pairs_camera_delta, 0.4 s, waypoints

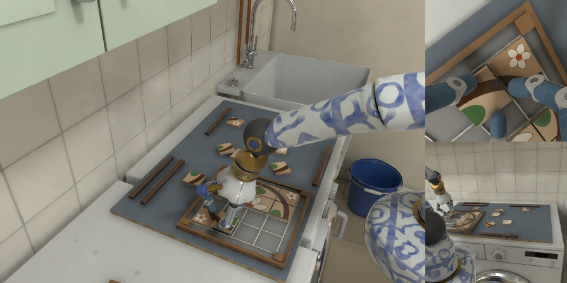R 20 169 823, -29 71 64, 3 -66 75, 39, tips 0 -30 146, 19 11 144, -25 17 146. Base. Camera 651, 2 -83 -55

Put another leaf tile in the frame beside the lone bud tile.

position x=+2 y=+5 z=+6 rotation rx=+0.5 ry=-1.5 rz=+0.2 grip=-14 thumb thumb_x=+0 thumb_y=+5 thumb_z=-2 index index_x=+0 index_y=+0 index_z=+0 middle middle_x=+5 middle_y=-6 middle_z=-2 | base forward=+0 left=+0 turn_left=+0.0
